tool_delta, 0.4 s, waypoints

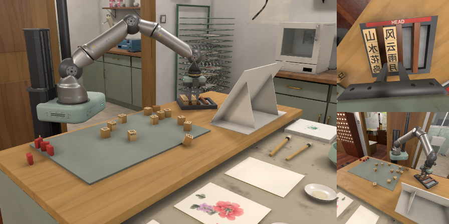R 140 419 1549, 1 100 0, 99 0 14, 27. Base. Camera 468, 0 30 95, 100 -1 0

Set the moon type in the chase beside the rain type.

R501500500500500500515 B500500500
